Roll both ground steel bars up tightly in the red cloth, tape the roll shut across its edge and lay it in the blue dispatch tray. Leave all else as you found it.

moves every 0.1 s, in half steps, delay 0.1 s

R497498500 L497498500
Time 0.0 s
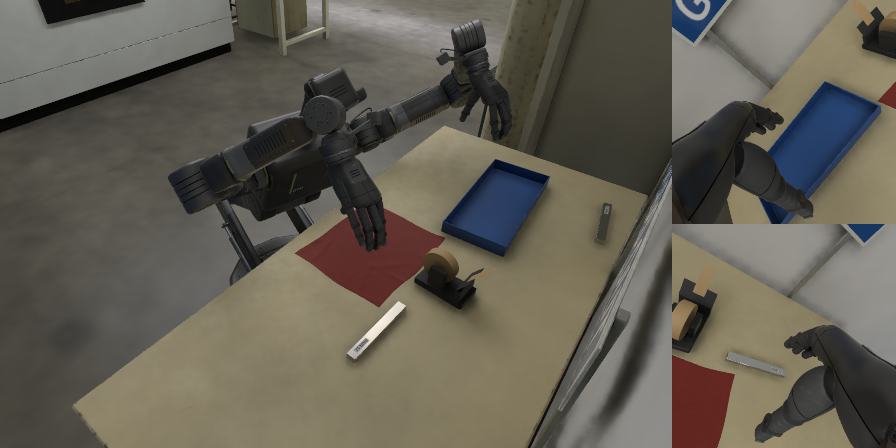C540 R510639420500600500556500417096t515488623i521606624m504606625r487607622l472604602e427629441 L592636516500600500444500583096t515512623i521394624m504394625r487393622l472396602e594642591

hold
Ri501500500r500489501l500498501
Ri502500500m501500500r500458494l502476507
Rm502500500r502437467l506446496
Rm502500500r503451448l507440468
Ri501500500r502479458l505463455
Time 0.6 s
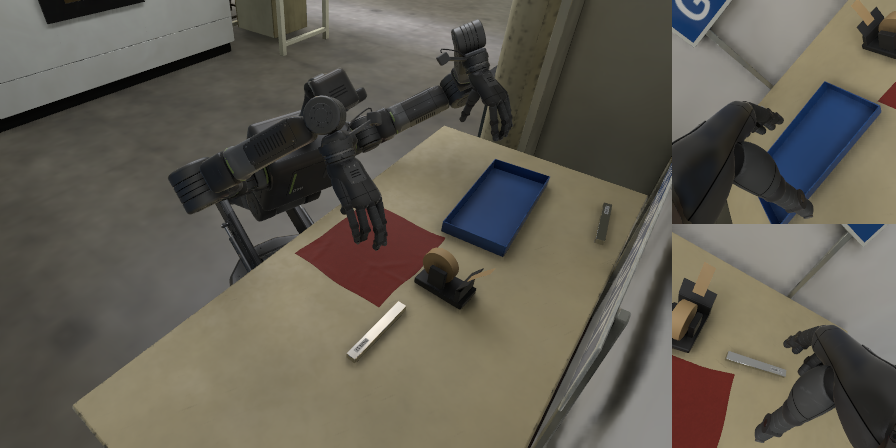C540 R510639420500600500556500417096t515488623i523605624m505606625r489549601l476560605e427629441 L592636516500600500444500583096t515512623i521394624m504394625r487393622l472396602e594642591

Rl501490466
Rl500501485
Rr500500498l501500496
Rr500500498l501500498
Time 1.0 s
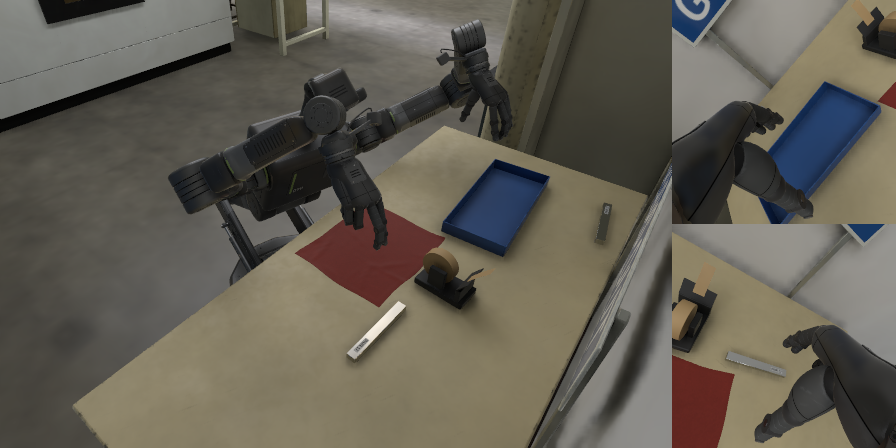C540 R510639420500600500556500417096t515488623i524605624m506606625r490539570l479538562e427629441 L592636516500600500444500583096t515512623i521394624m504394625r487393622l472396602e594642591

Rr500500498 Li501500500r500511501l500502501
Rr500500498 Li502500500m501500500r500542494l502524507
Rl500501499 Li502500500m502500500r502563467l506554496
Lr503549448l507560468
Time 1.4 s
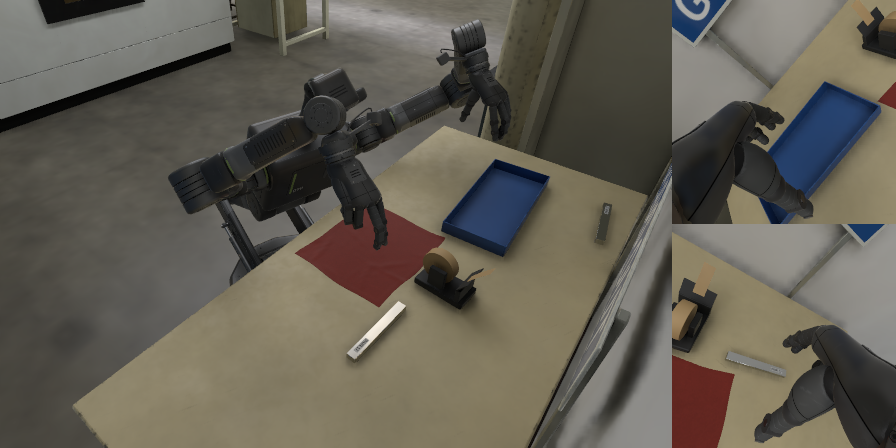C540 R510639420500600500556500417096t515488623i524605624m506606625r490539568l479538560e427629441 L592636516500600500444500583096t515512623i523395624m505394625r488440612l474425609e594642591

Rr500501499 Lr502521458l505537455
Ll501510466
Rr500501499
Ri500498501 Li500502501r500499495l500499494
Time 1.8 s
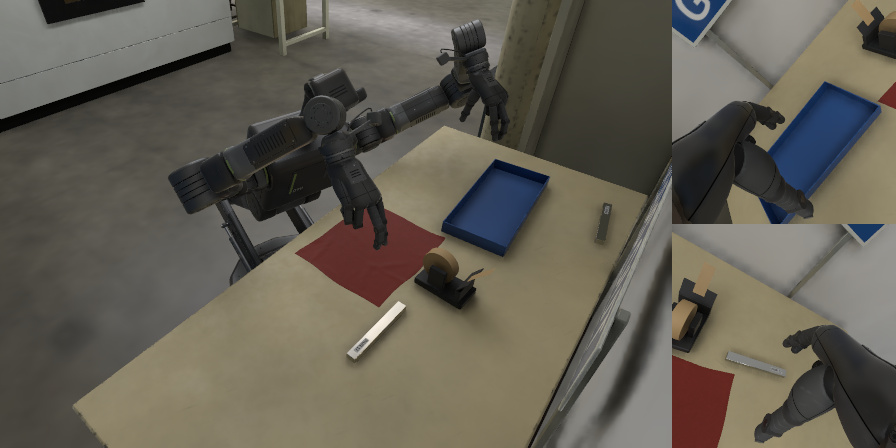C540 R510639420500600500556500417096t515488623i524605624m506606625r490540567l479539560e427629441 L592636516500600500444500583096t515512623i523394624m506394625r490460570l478462563e594642591

R500504497500498500500t500506501i500491501m500494500 L493504496t500494501i500509501m500506500
R503516489500496500500t500511501i500486501m500488500 L487514487t500489501i500514501m500512500l501499498e507510487
R507536476500492500500t500512501i500488500m500488500 L477532475t500488501i501512500m500512500e510516484
R511554463500490500500t500513500i500490500m500488500 L467550459t500487500i501510500m500512500e511518480
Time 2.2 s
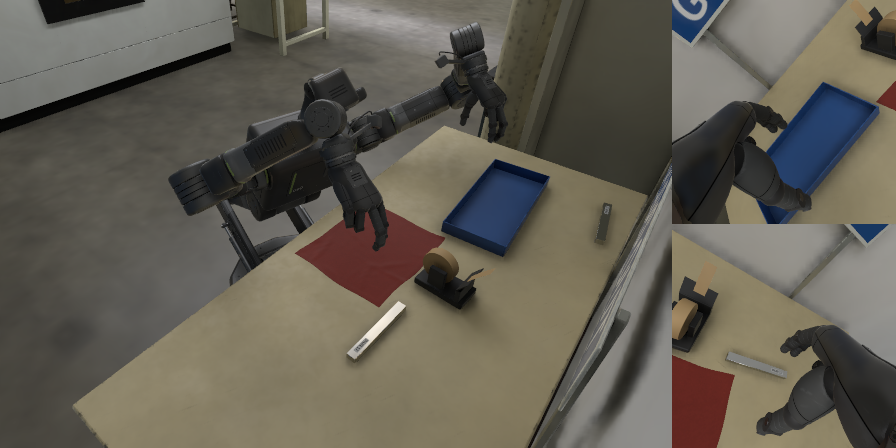C540 R511642418499600500558500419080t515498624i524591626m506595625r490540566l479539560e427631439 L590639514500600500444500583080t515502624i523408626m506405625r490459566l479461560e595643589

R514570452500486500500t500512500i500489500m500488500 L459562448t500488500i500511500m500512500e510514479
R518578445501484499500t500513500i500489500m500488500 L452570441t500487500i500511500m500512500e510512473
R520582443501484499500t500512500i500490500m500488500 L450574439t500488500i500510500m500512500e508508469
R520582443500484500500t500504500i500495500m500495500 L450574439t500496500i500501500m500502500e507504462
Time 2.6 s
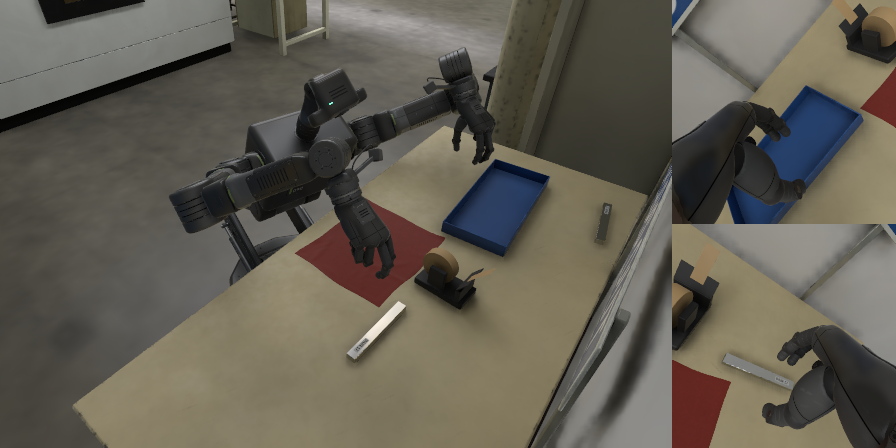C540 R515658407499600501566501425051t515514624i524578626m506580625r490540566l479539560e427640435 L581654502500600500444500583050t515486624i524422626m506420625r490459566l479461560e597645584

R517576446499484499500t500503500i500497500m500495500 L455570444t501487499i499506499m500506499r500500498l500500498
R515572450499484499500t500503500 L457566446t500498500i500502500m501503500r500501500l500501500
R514560460499488499500t500506499i500496499m500496499r500500499l500500499 L464554456t500495499i500505499m500504499l500501500
R510542473500492500500t500501500i500499500m500499500l500500499 L474538469t499503500i500499500m500501500r500500501l500500501
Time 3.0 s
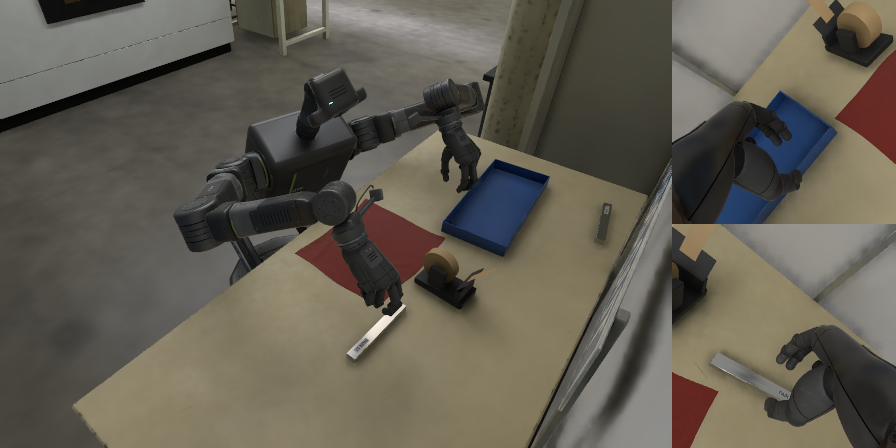C540 R518672397499600501574501433042t515518624i524575625m506575625r490540566l479539559e428649432 L573667491500600501444500583039t515480624i524426625m506424625r490460566l479462559e598646576

R506520486500494500500t500500501i500501500l500500501 L484520485i500499500
R501506496t500499500l500500501
hold
hold
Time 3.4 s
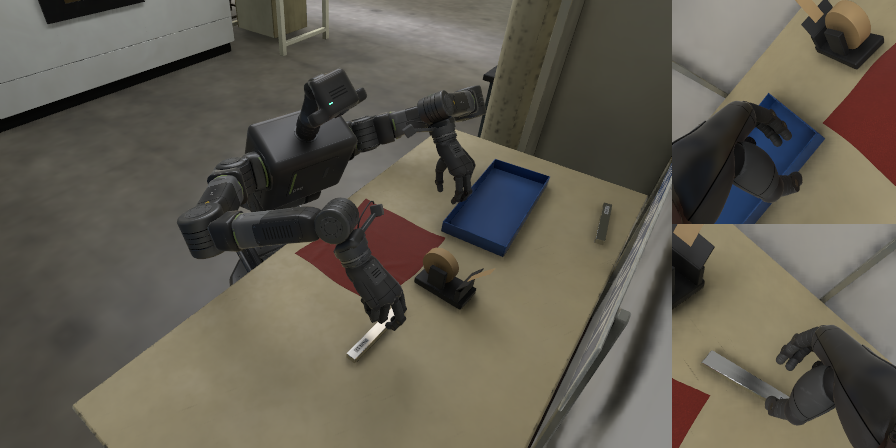C540 R519675395499600501576501435042t515518624i524575625m506575625r490540566l478539560e428650431 L571670489500600500444500583042t515481624i523425625m506425625r490460566l478461560e598646573

hold
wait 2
R497496503 L499496501
R497494503
hold
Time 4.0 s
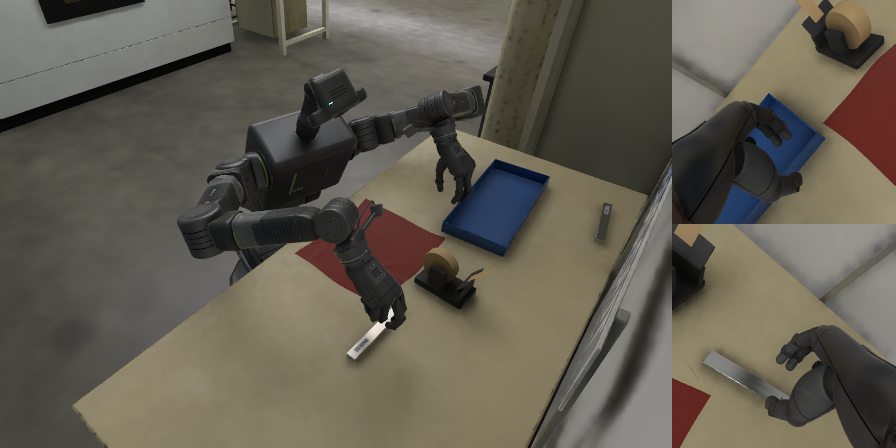C540 R519675395499600501576501435042t515518624i524575625m506575625r490540566l478539560e428650431 L571670489500600500444500583042t515482624i523425625m506425625r490460566l478461560e598646573

hold
hold
R499510501t500502500i500497500m500498500
R499524501t500507499i500496499m500496499l500500499
R497540503t500501500i500498500m500498500
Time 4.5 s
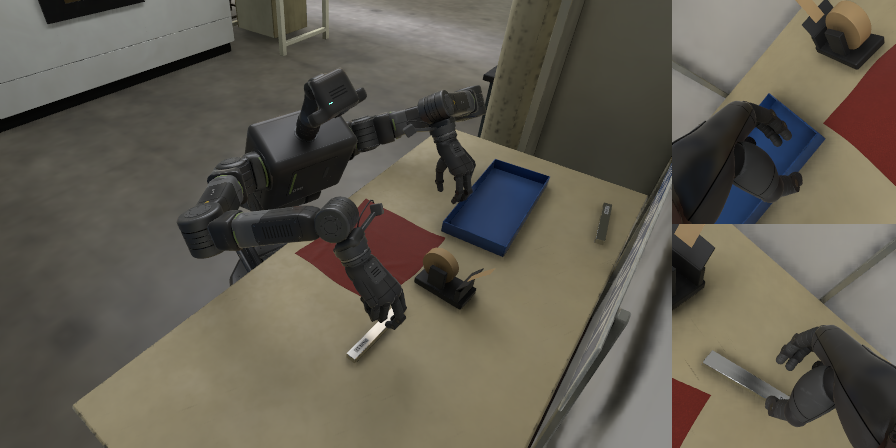C540 R519676395499600501576501435040t515519624i524574625m506574625r490540566l478539560e428651431 L571670489500600500444500583042t515482624i523425625m506425625r490460566l478461560e598646573

R499546501t500506499i500497499m500497499
R499546501t501513497i499493499m500493498r500500497l501500498
R497538500t500500501i500499501m500498501r500500501l501500501 L497496503
R499530501t500499502i500498501m500497501
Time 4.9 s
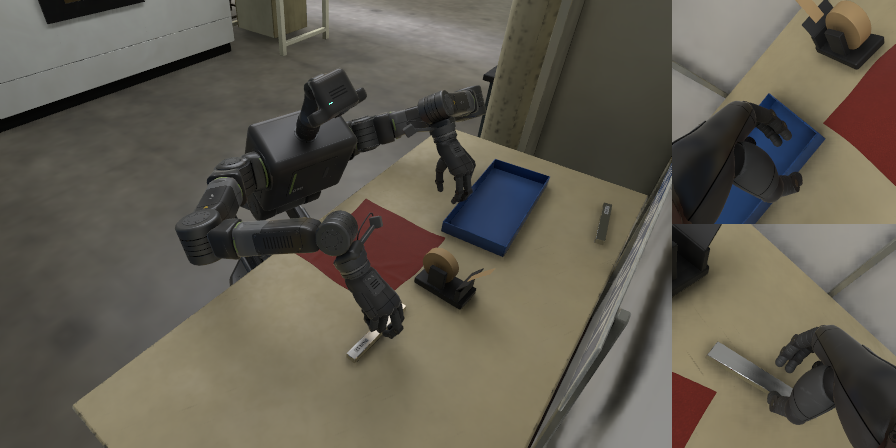C540 R519685395499600501576501435023t516530622i523568624m506568624r490540564l479539558e426655430 L571670489500600500444500583042t515482624i523425625m506425625r490460566l478461560e598646573

R499524501t499498502i501497501m500497501r500500502l500500501
R499514501t500503500i500495500m500495500
Rt500505500i500494500m500495500
R497506503t500501500i500494500m500495500
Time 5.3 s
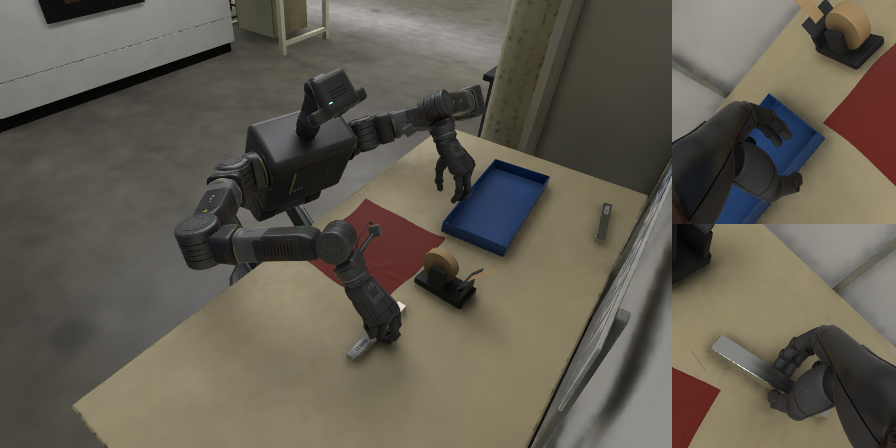C540 R519689395500600500576500435024t515527624i524566626m506564625r490540566l479539560e426657430 L571669490500600500444500583042t515482624i523425625m506425625r490460566l478461560e598646573

Ri500493500m500495500
Ri500493500m501500500
Ri500492500m500501500
Rt501507498i499495498m500496498
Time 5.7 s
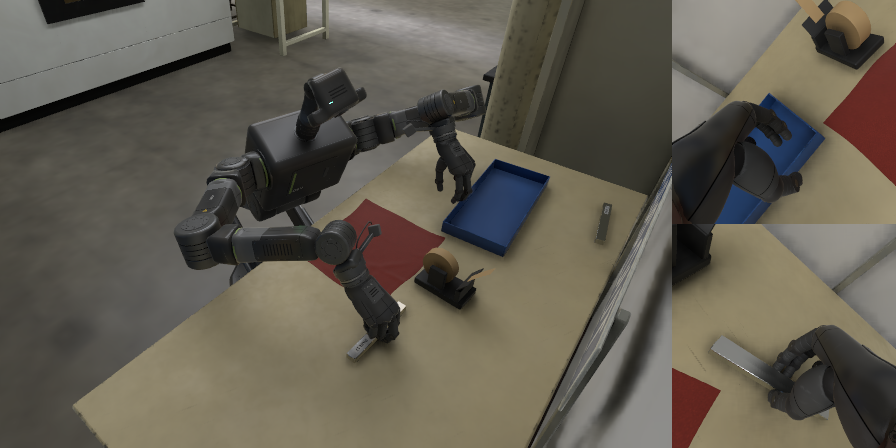C540 R520689395500600500576500434020t515526625i524561627m507562626r490540566l479539560e425657430 L571670489500600500444500583042t515482624i523425625m506425625r490460566l478461560e598646573

Rt501519495i498491496m499491497r500500497l500500498
Rt503529490i497487494m499487494l501500497
Rt503530489i497485494m499487494r500500497
Rr500500497l501501497
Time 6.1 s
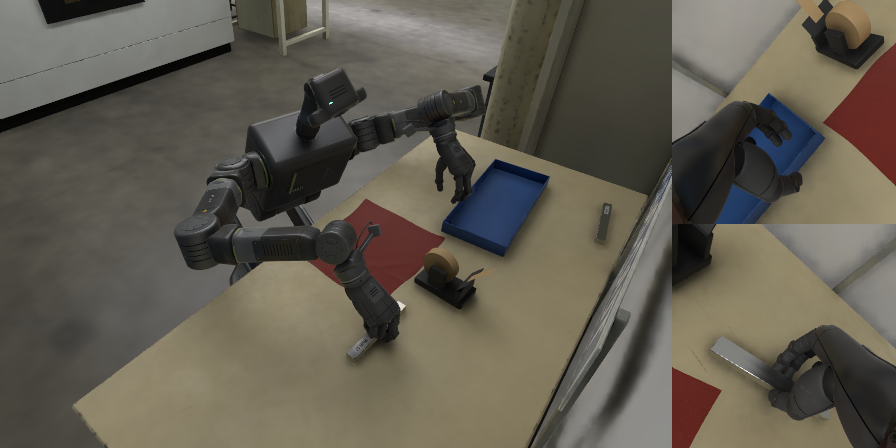C540 R520689396500600500576500435017t515528624i523560626m506560625r490540564l479539557e425657430 L571670489500600500444500583042t515482624i523425625m506425625r490460566l478461560e598646573

R496504501r500500497
R497490500r500500497l500500498
R493472501m500487494r500500497l500500498
R484442513500504500500
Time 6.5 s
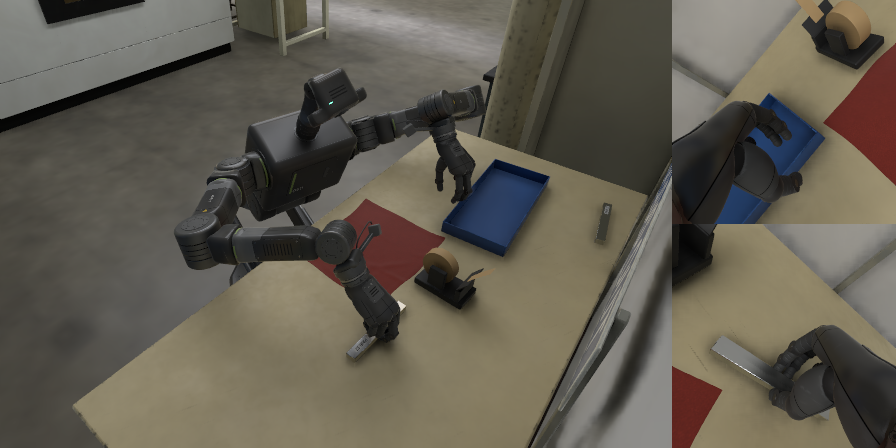C540 R519689395499600501576501435016t515529624i523560626m506560625r490540560l479540554e426656430 L571670489500600500444500583042t515482624i523425625m506425625r490460566l478461560e598646573

R470420530499506499500r500501498l500501498
R451426553499510499500 L497496503
R434450567500514500500e439472513
R425470575500516500500r499501499l500501499
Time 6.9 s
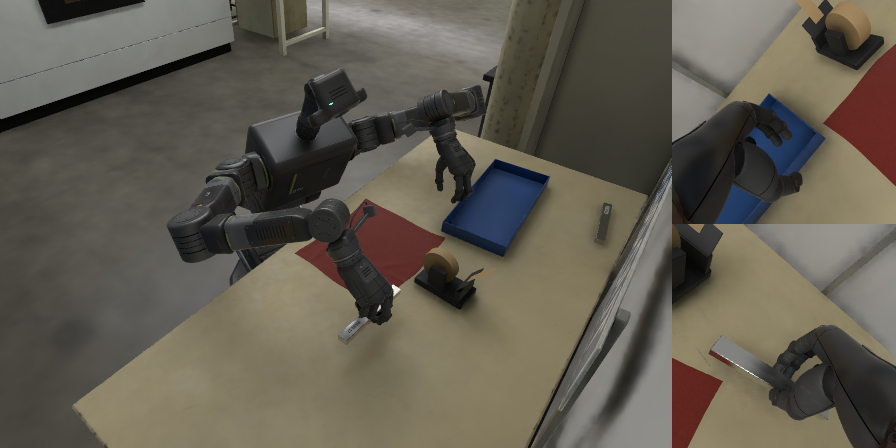C540 R512676402500600500572500431016t515529624i523560626m506560625r490541558l479541552e418650432 L571669489500600500444500583042t515482624i523425625m506425625r490460566l478461560e598646573

R423478578500516500500
R421478580500516500500
R421478580501516501500r500501499
R427480574501516501500
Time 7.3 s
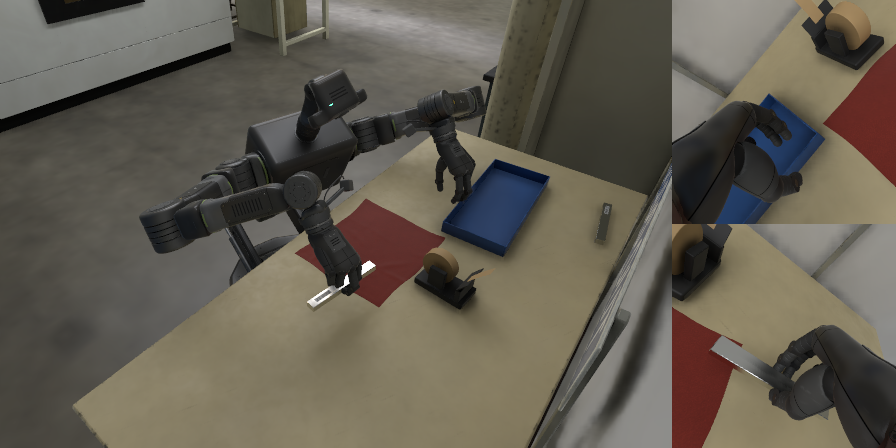C540 R497673417500600499564499423016t515529624i523560626m506560625r490542557l478542551e404649435 L571669489500600500444500583042t515482624i523425625m506425625r490460566l478461560e598646573

R434482567501514501500
R448484553500512500500
R465488538500508500500e477492511
R483490520
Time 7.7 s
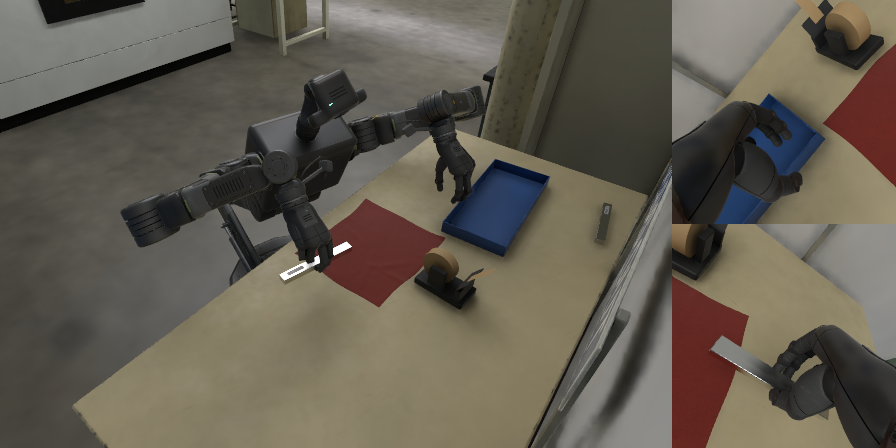C540 R485670429500600499557499418016t515529624i523560626m506560625r490542556l478542551e396648438 L571669489500600500444500583042t515482624i523425625m506425625r490460566l478461560e598646573

R493494507
hold
R500498500501500501500
hold
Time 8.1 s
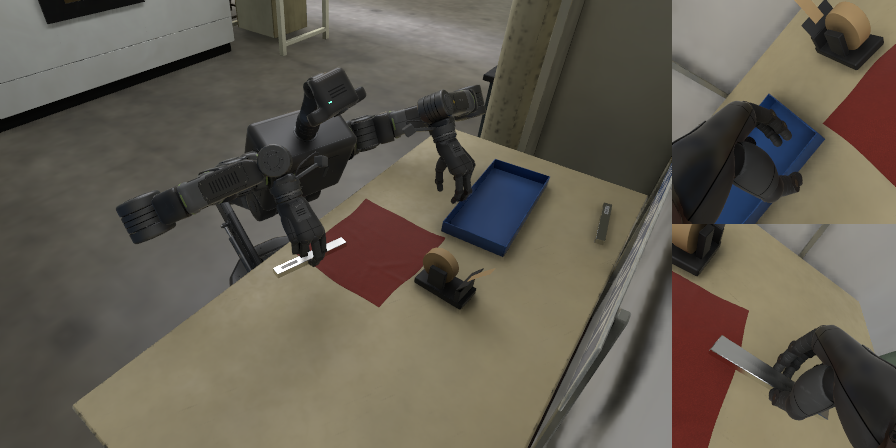C540 R484670431500600500556500417016t515529624i523560626m506560625r490542556l478542551e396648439 L571670489500600500444500583042t515482624i523425625m506425625r490460566l478461560e598646573

B499504496
R500494503 B496515486
B491530471
B488544457
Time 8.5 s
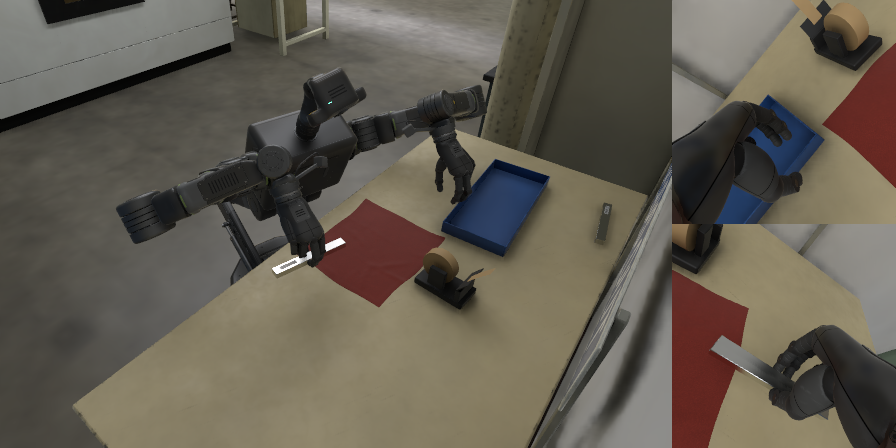C540 R482670432500600500554500416016t515529624i523560626m506560625r490542556l478542551e395647446 L571670488500600501446500584042t515482624i523425625m506425625r490460566l478461560e602646572

B486552450
R501494504 B486554449
B487548454
B490538463
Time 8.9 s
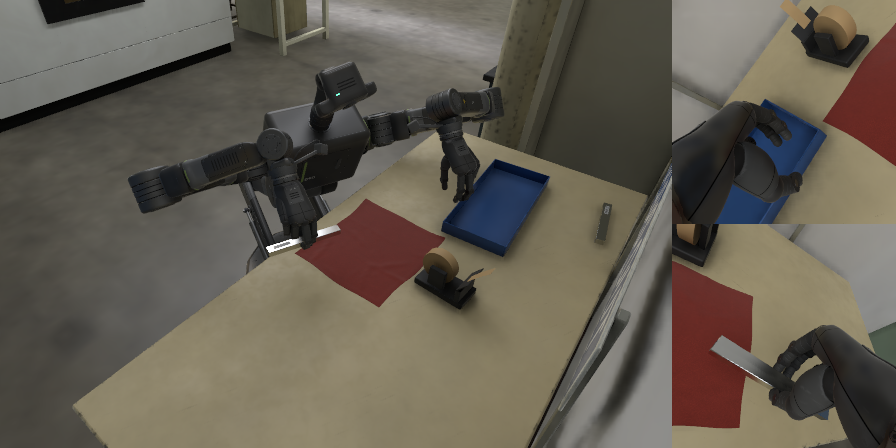C540 R479669448500600500541500409016t515529624i523560626m506560625r490542556l478542551e393647473 L575669491500600500459500591042t515482624i523425625m506425625r490460566l478461560e617646568

B493524476
hold
hold
hold
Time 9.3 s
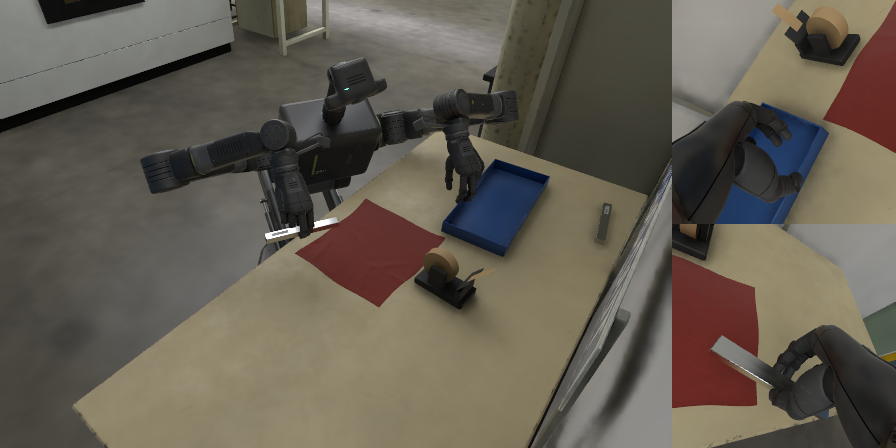C540 R477670453500600500535500406016t515529624i523560626m506560625r490542556l478542551e393648481 L576670490500600500465500593042t515482624i523425625m506425625r490460566l478461560e621646565

hold
hold
hold
L500498503
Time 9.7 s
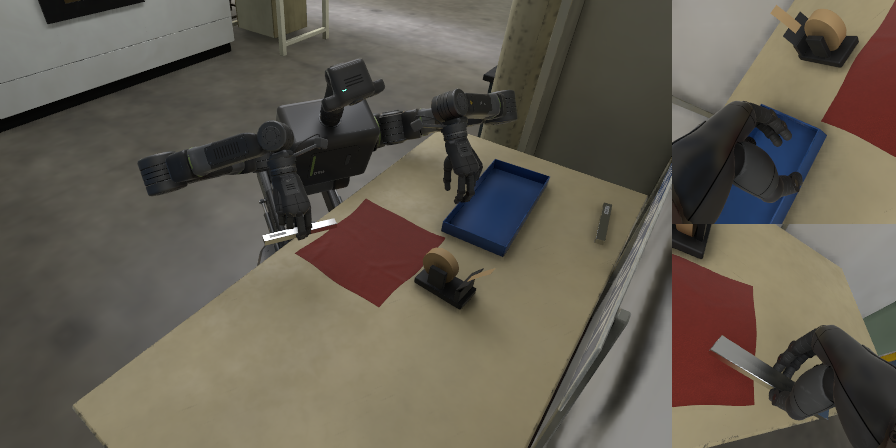C540 R477670453500600500536500407016t515529624i523560626m506560625r490542556l478542551e393647480 L575670490500600500464500593042t515482624i523425625m506425625r490460566l478461560e620646566

hold
hold
hold
L516498501500496500500
L537496500500494500500
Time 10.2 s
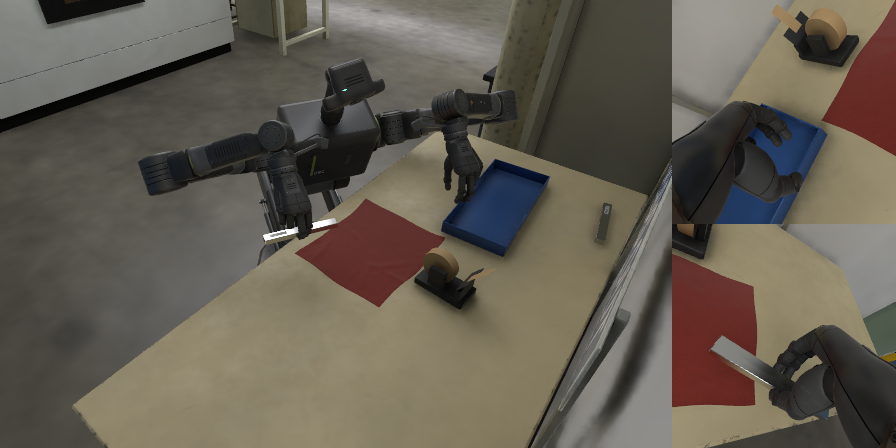C540 R477670453500600500536500407016t515529624i523560626m506560625r490542556l478542551e393647480 L575670490500600500464500593042t515482624i523425625m506425625r490460566l478461560e621646566

L566496498500488500500
L588496497500484500500
L606498495500480500500
L612496495500480500500e509518528
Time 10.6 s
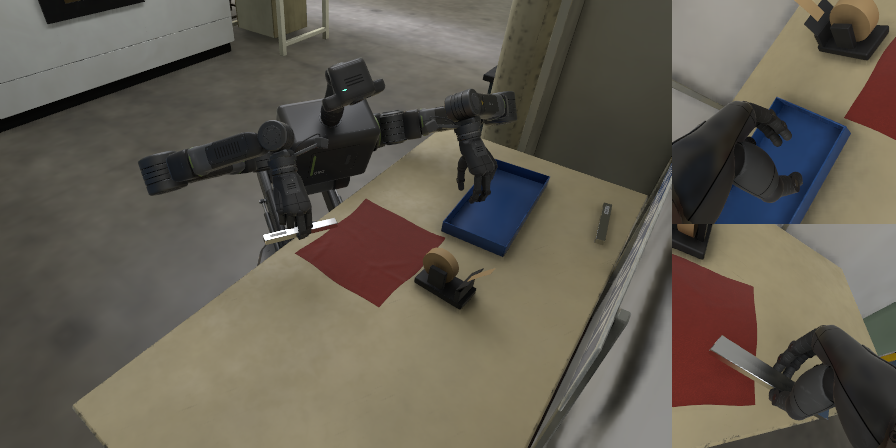C540 R477670453500600500536500407016t515529624i523560626m506560625r490542556l478542551e393647480 L589669489500600501456499590042t515482624i524425625m506425625r490460566l478461560e623650571

L615496495500478500500e507514527
L615494495499478499500e504510518
L616496494499478499500e503508511
L615496495499480499500
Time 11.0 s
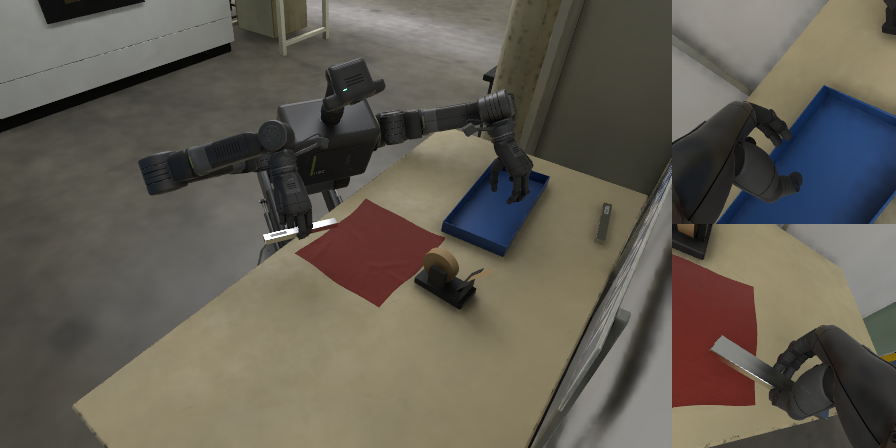C540 R477670453500600500535500407016t515529624i523560626m506560625r490542556l478542551e393647480 L613669487499600501443499582042t515482624i524425625m506425625r490460566l478461560e624653576

L615496495500480500500
L613496494500478500500
L613496494499478499500
L612494495500478497500
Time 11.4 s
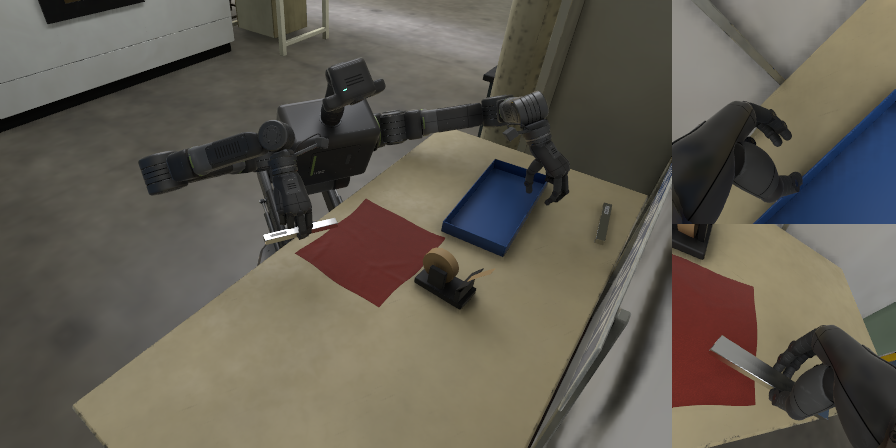C540 R477670453500600500535500407016t515529624i523560626m506560625r490542556l478542551e393647480 L636669486498600501432498573042t515482624i524425625m506425625r490460566l478461560e624654575

Ri499486495m499486493r500501499 L613494494500478497500e493488473
L613494494499478499500
L613494494499478499500
L613498494499478499500
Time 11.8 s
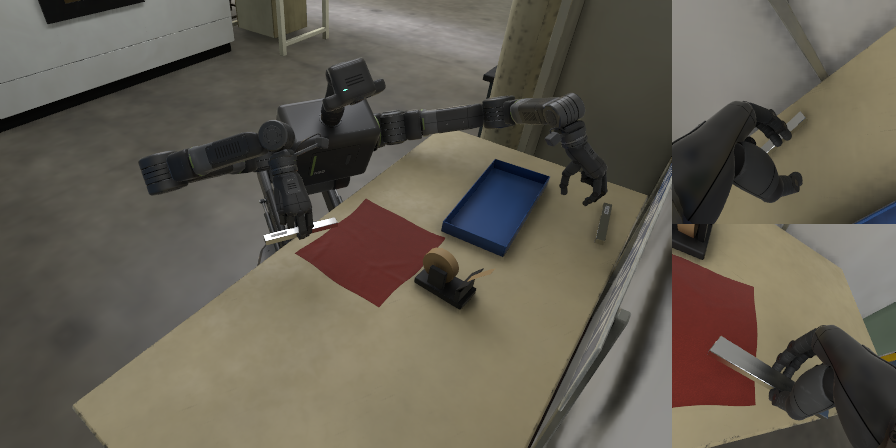C540 R477670453500600500535500407016t515529624i525560626m506560625r490543556l478542551e393647480 L659668485498600501422498562042t515482624i524425625m506425625r490460566l478461560e623652569

L602508494500482497500
L583520495500484497500
L551530497
L520532497
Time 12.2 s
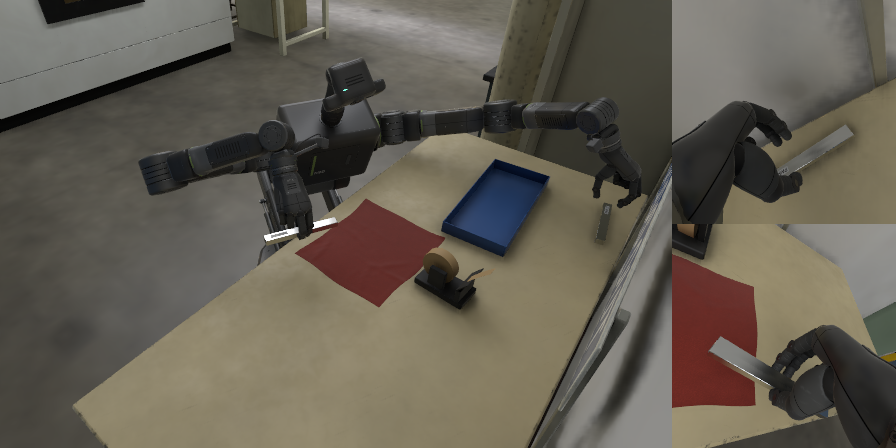C540 R477670453500600500535500407016t515529624i525560626m506560625r490543556l478542551e393647480 L678672484499600501415498552042t515482624i524425625m506425625r490460566l478461560e620652559

L501520499499498499500
hold
hold
hold
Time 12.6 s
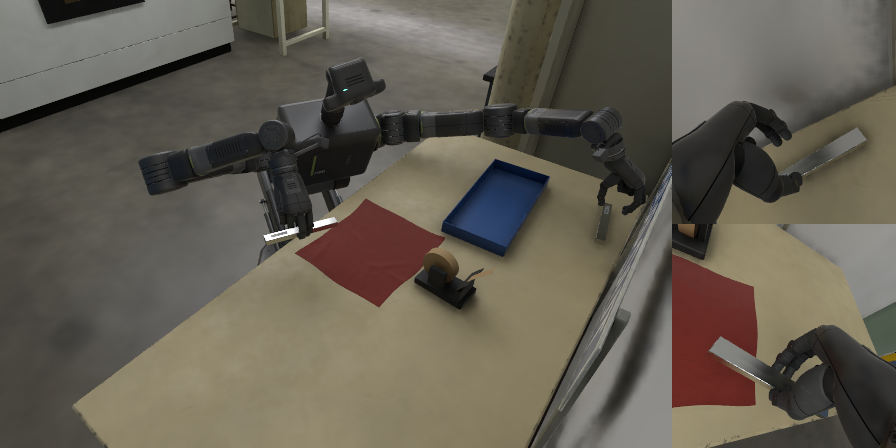C540 R477670453500600500536500407016t515529624i525560626m506560625r490543556l478542551e393647481 L680675483499600501414499551042t515482624i524425625m506425625r490460566l478461560e621653560

hold
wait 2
L496496501
hold
hold
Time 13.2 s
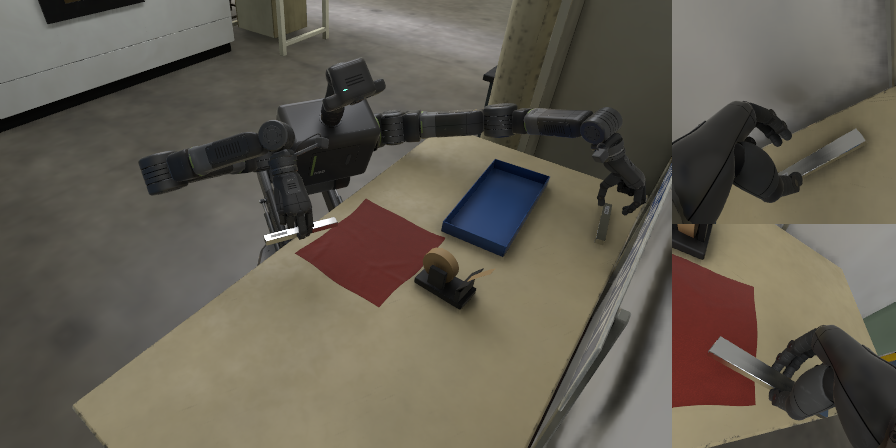C540 R477670453500600500535500407016t515529624i525560626m506560625r490543556l478542551e393647481 L680675483499600501414499551042t515482624i524425625m506425625r490460566l478461560e621653560

L497496503
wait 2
L497508503t500499500
L496522504t501492499i500503499m500503499r500500499l500500499
L496540504t500498500i500502500m500501500r500500499l501500500
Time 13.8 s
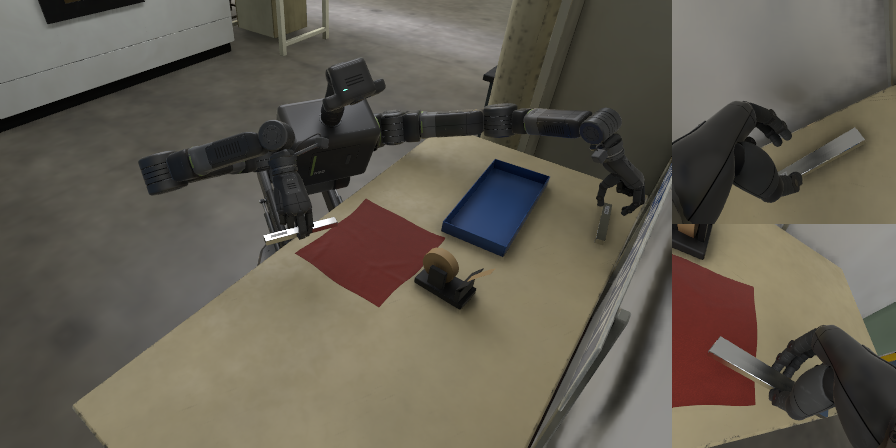C540 R477670453500600500536500407016t515529624i525560626m506560625r490543556l478542551e393647481 L679678483499600501414499551039t515479624i524426625m506426625r490460566l478461559e622654561

L497546506t501494500i500503500m500503500e509518517
Rt505529489 L497544506t501486497i499507499m500507499r500500498l500499498
L497534503t500499501i500503501m500503501r500500501l500500501
L496528501t499500501i500503501m500503501r500500501l500500501
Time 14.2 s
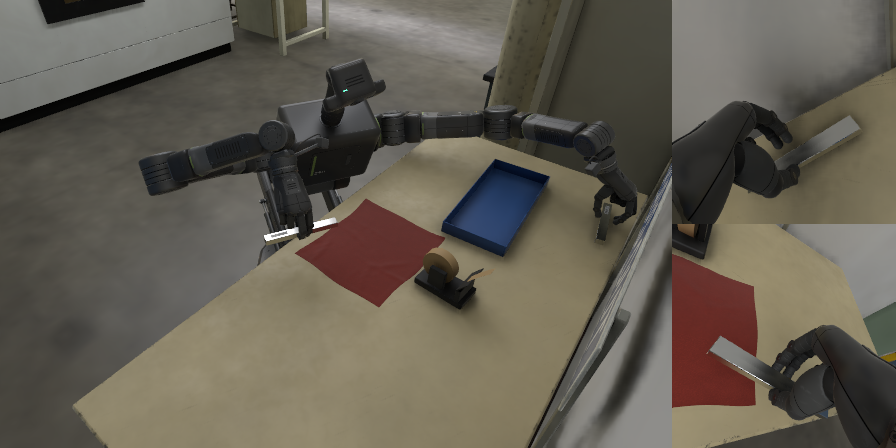C540 R477670453500600500536500407016t516529624i525560626m506560625r490543556l478542551e393648480 L679687484499600501414499551023t516469623i523431625m506431624r490460565l479461558e623658565

L499524501t499502502i501503501m500503501
L500514503t500503500i500506500m500505500
L497508503i500506500m500505500
Li500507500m500505500
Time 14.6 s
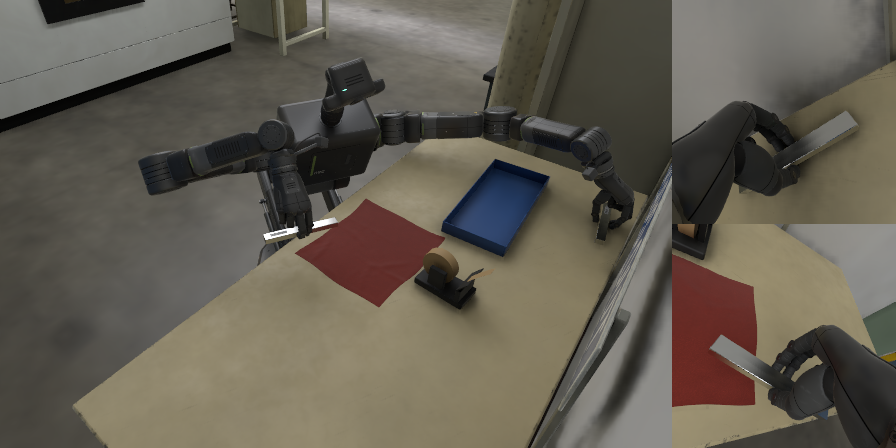C540 R477670453500600500536500407016t516529624i525560626m506560625r490543556l478542551e393647480 L679689484500600500414500551025t515475624i524433626m506435625r490460566l479461560e624659566

Lt500501500i500508499m500505500
L497510503i500508499m500501500
Li500508499
Li500507499
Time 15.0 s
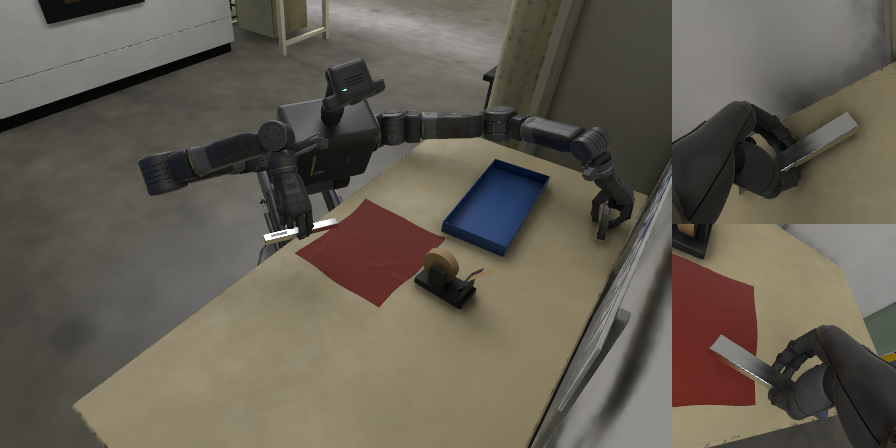C540 R477670453500600500536500407016t516529624i525560626m506560625r490543556l478542551e393648480 L679689484500600499414501551022t515476624i524439626m506438626r490460566l479461560e624659566

Lt500495500i499504499m500503499
Lt501484497i498508497m500508497r500500498l500500498
Lt502475492i497513495m500512495r500500497l501500497
Lt503473490i497515494m499512494r500500497
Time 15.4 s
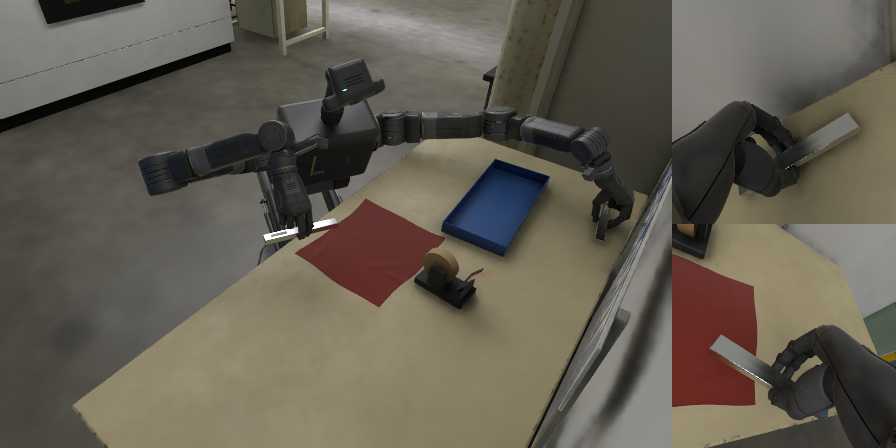C540 R477670453500600500535500407016t516529624i525560626m506560625r490543556l478542551e393648480 L679689484500600499414500551017t515472624i524441626m507440625r490460564l479461558e624659566

L499506504t503472490i497517494m499514494r500500497l501499497
L497490503t503473490i497516494r500500497
L493472504i497517494r500500497l500500498
L473442504501504501500i497516494r500500497l500500498
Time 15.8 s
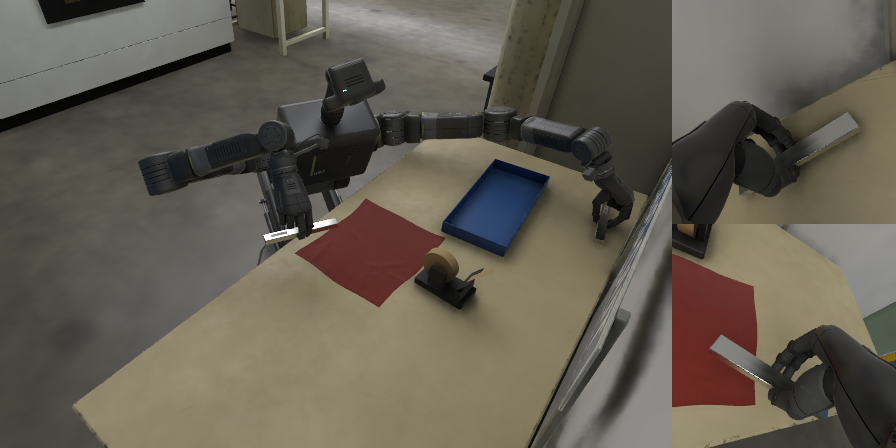C540 R477670453499600500535500407016t516529624i525560626m506560625r490543556l478542551e393648480 L679688484499600501414499551016t515472624i524441626m507441625r490460561l479460555e624659565

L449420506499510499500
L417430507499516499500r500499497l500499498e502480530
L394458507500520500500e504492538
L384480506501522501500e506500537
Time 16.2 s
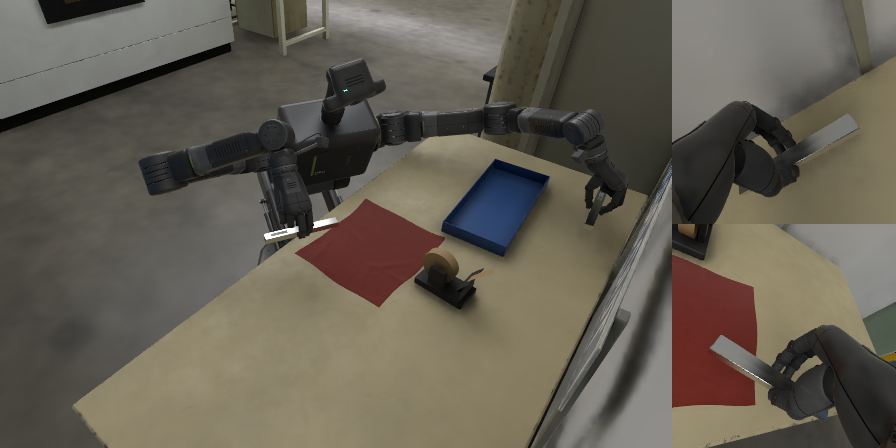C540 R477669453500600500536500407016t516529624i525560626m506560625r490543556l478542551e393647481 L665677485500600500419500559016t515472624i524441626m507441625r490459557l479459552e624656571

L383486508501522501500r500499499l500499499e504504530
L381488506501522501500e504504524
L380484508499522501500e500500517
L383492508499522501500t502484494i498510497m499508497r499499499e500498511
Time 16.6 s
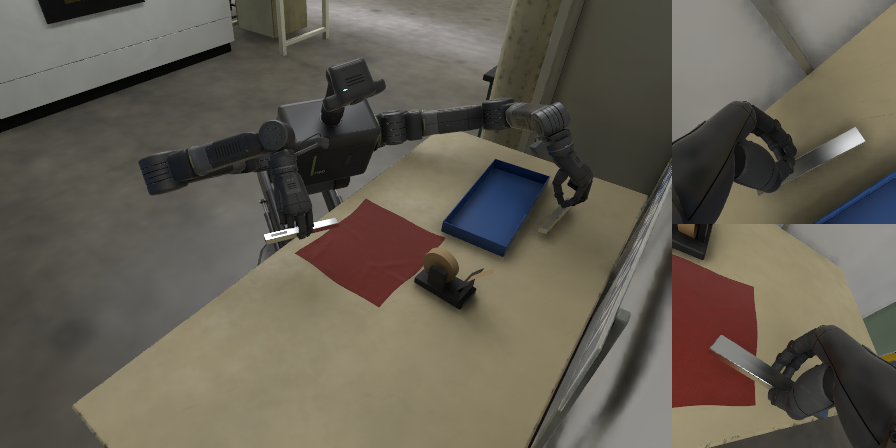C540 R477669453500600500536500407016t516529624i525560626m506560625r490543556l478542551e393647481 L642674486500600500429500570000t516457620i523450623m506450621r490458557l478459551e625656577

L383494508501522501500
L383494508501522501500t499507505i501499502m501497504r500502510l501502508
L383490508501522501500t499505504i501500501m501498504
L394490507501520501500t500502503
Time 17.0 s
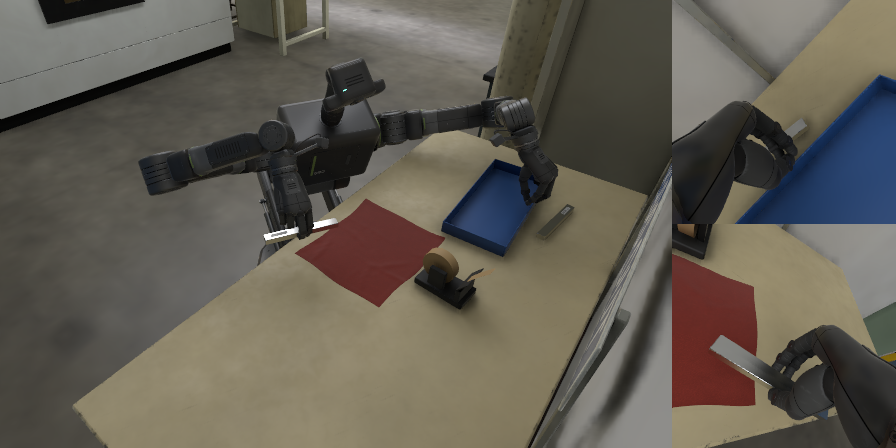C540 R477670453500600500536500407016t516529624i525560626m506560625r490543556l478542551e393647480 L619673487500600500440500580000t515461624i524449625m506449625r490460564l479461558e625655578

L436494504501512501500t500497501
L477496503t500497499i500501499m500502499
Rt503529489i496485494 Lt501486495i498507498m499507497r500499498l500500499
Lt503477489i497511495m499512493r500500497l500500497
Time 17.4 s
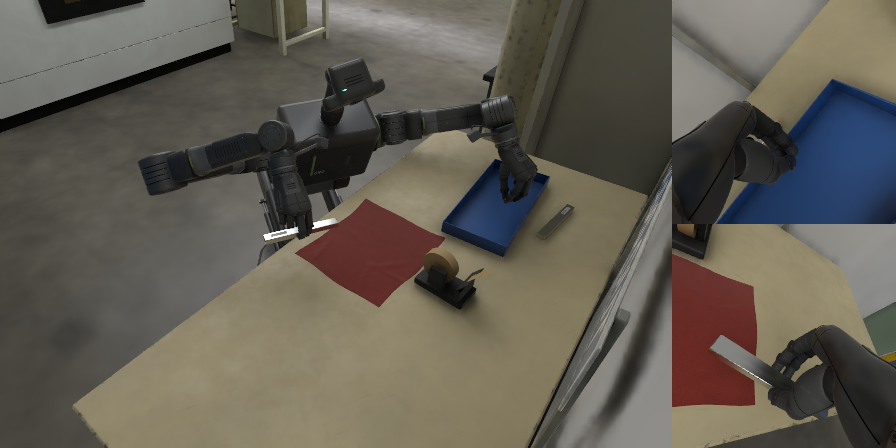C540 R477670453500600500536500407016t516529624i525560626m506560625r490543556l478542551e393647480 L611672488500600500444500583000t515459624i524450625m506450625r490460566l479461559e624655576

L507496501500498500500t502482492i497508496m499507495r500500498l500500498
L524494498500496500500t501499498i501494500m500493499l501500500
L551492497500492500500t500520501i501479501m500483501r500500502l500500502
L581488495500490500500t500527502i501477501m500480502
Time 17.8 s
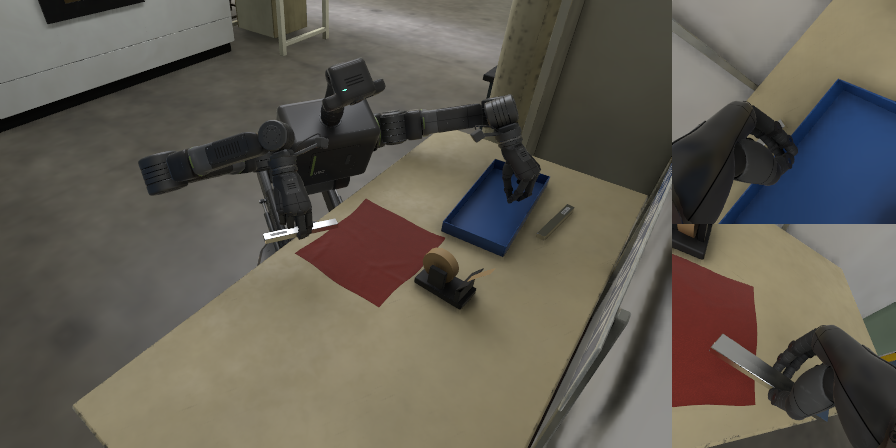C540 R477670453500600500536500407016t516529624i523560626m506560625r490543556l478542551e393647480 L616672487500600501442499582001t515460623i524443625m506444624r490460564l479461558e625655576

L602486494500486500500t500522502i500482500m500481501
L612484492500484500500i499492499
L610490491500484500500t500503500i499497500e496494487
L603502493499486499500
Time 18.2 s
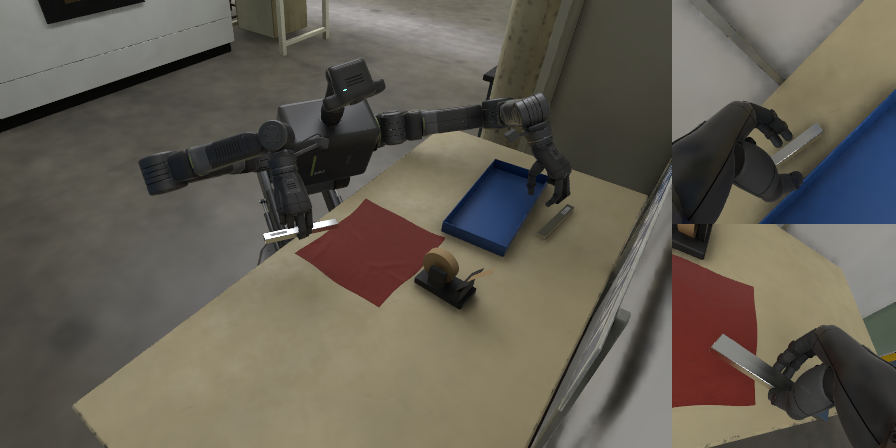C540 R477670453500600500535500407016t516529624i523560626m506560625r490543556l478542551e393647480 L637670486499600501434498575041t515481624i524425625m506425625r490460566l478460559e624655575

L576518494499488499500
L541532498
Rt502529489 L511530500
hold
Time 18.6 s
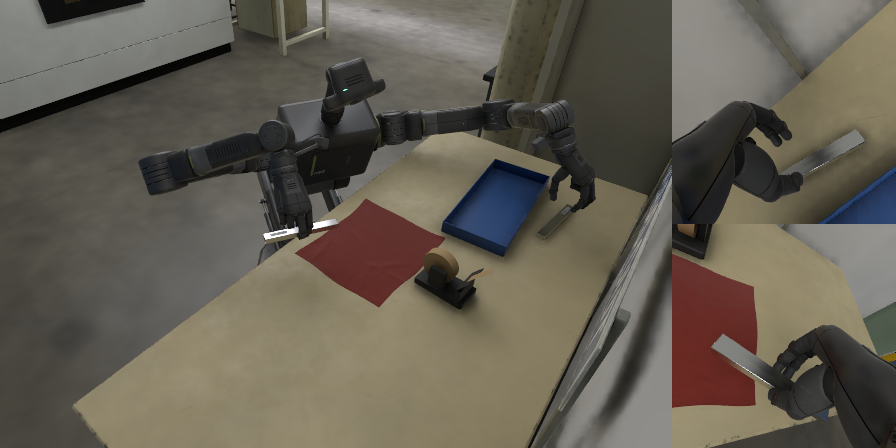C540 R477670453500600500535500407016t515529624i523560626m506560625r490543556l478542551e393647480 L648675485499600501430499572042t515482624i524425626m506425625r490460566l478460559e625657575

hold
hold
L499498501
hold
hold
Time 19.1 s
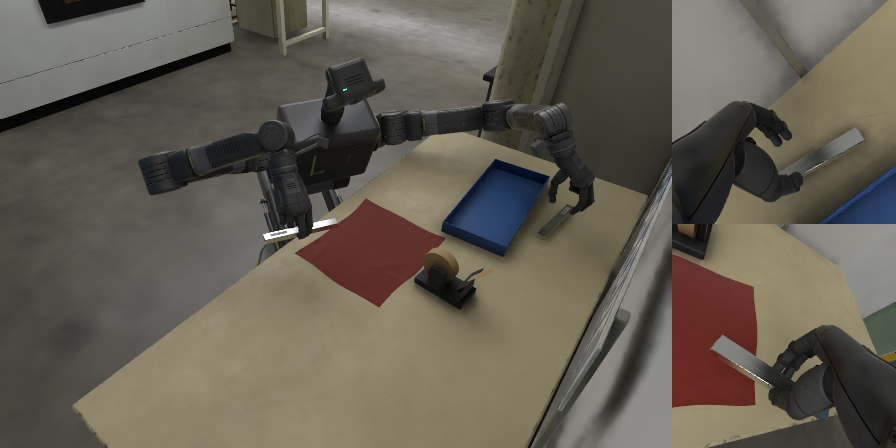C540 R477670453500600500536500407016t515529624i523560626m506560625r490543556l478542551e393647480 L647675485499600500430499572042t515482624i524425626m506425625r490460566l478460559e625657575

hold
L500498503
hold
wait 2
L499508501t500497500i500503500m500502501
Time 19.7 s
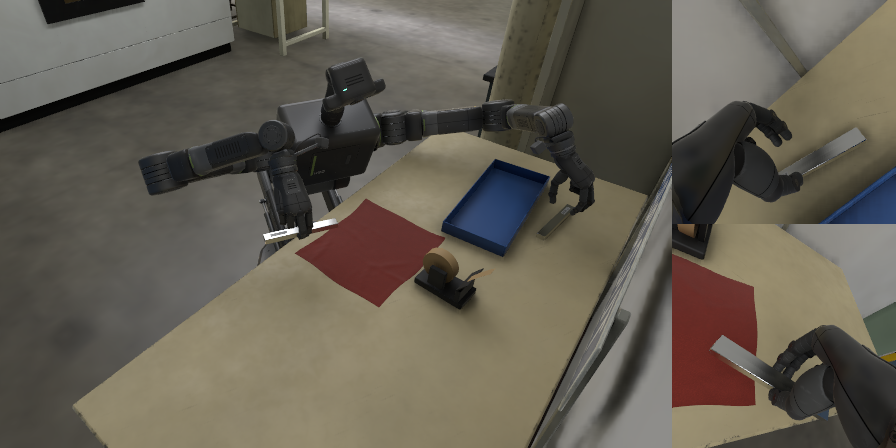C540 R477670453500600500536500407016t515529624i523560626m506560625r490543556l478542551e393647480 L648676485499600501430499572042t515482624i524425626m506425625r490460566l478460559e625657575

L497522503t500495499i500503499m500501500
L499538504t500489498i500506499m500504499r500499498l501500499
L499546504t499500500i500501500m500501500r500500501l500500501
L499546504t500503501i500499501r500500501
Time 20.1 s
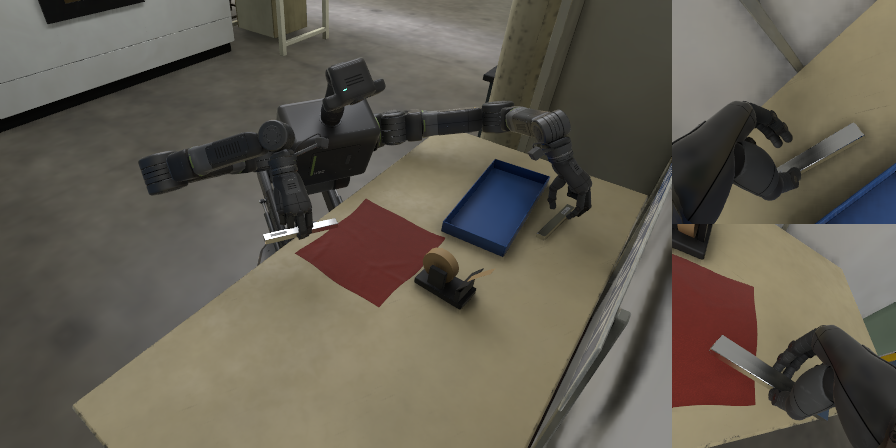C540 R477670453500600500536500407016t515529624i523560626m506560625r490543556l478542551e393647480 L648682485499600501430499572031t515475623i524430625m506428625r490460565l479461559e625660577

L497538503t500501501i500501500m500501500
L499528501t500496500i500505500m500505500
L497524500i500506500
L499514501t500496500i500505500m501504500
